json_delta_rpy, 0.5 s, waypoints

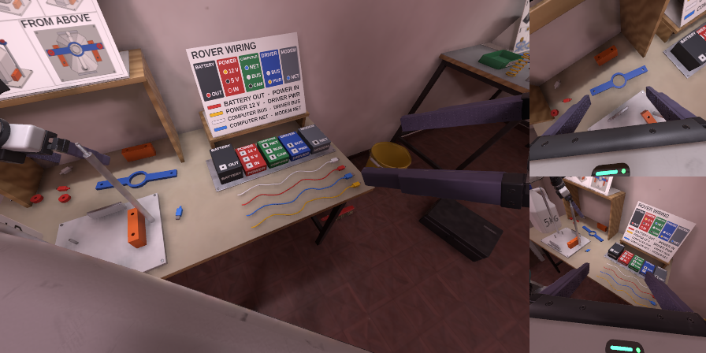R 396 -99 414, 37 72 -59, 90 -42 4, 128. L 358 597 225, 46 10 -88, 22 -98 0, 128. Base. Head 16 52. Camera 143 21 612, 60 17 -78, 28 -96 0

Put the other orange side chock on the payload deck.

{"right": {"position": {"x": 0.0, "y": 0.1, "z": 0.1}}, "left": {"position": {"x": 130.5, "y": 31.5, "z": -147.1}, "rotation": {"roll": 1.9, "pitch": -7.7, "yaw": 20.3}}, "base": {"forward": -0.1, "left": 0.0, "turn_left": 0.0}}
